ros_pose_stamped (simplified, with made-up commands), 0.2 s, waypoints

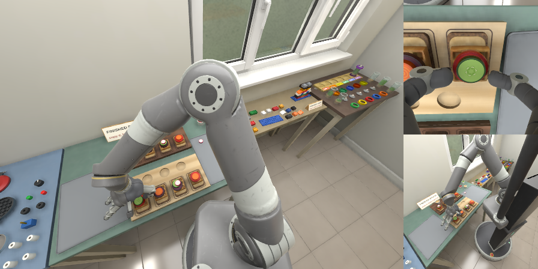R 184 450 71, -1 3 -100, -39 92 3, 45, tips 0 -35 159, 30 124 157, 0 33 160, -30 121 160. Base. Camera 15 160 778, 61 2 -79, 4 -100 0
pose: {position: {x: 0.1843, y: 0.4498, z: 0.0708}, orientation: {x: 0.200, y: -0.980, z: -0.014, w: 0.002}}
gripper: {position: 0.0448}
thumb: {thumb_x: 0.0000, thumb_y: -0.0351, thumb_z: 0.1585}
index: {index_x: 0.0303, index_y: 0.1241, index_z: 0.1573}
middle: {middle_x: 0.0000, middle_y: 0.0330, middle_z: 0.1599}
ring: {ring_x: -0.0303, ring_y: 0.1211, ring_z: 0.1603}
base: {forward: 0.0000, left: 0.0000, turn_left: 0.000}

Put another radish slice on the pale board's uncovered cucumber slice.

pose: {position: {x: 0.1842, y: 0.4499, z: 0.0706}, orientation: {x: 0.201, y: -0.980, z: -0.014, w: 0.002}}
gripper: {position: 0.0425}
thumb: {thumb_x: 0.0000, thumb_y: -0.0339, thumb_z: 0.1575}
index: {index_x: 0.0303, index_y: 0.1248, index_z: 0.1570}
middle: {middle_x: 0.0000, middle_y: 0.0318, middle_z: 0.1599}
ring: {ring_x: -0.0303, ring_y: 0.1242, ring_z: 0.1569}
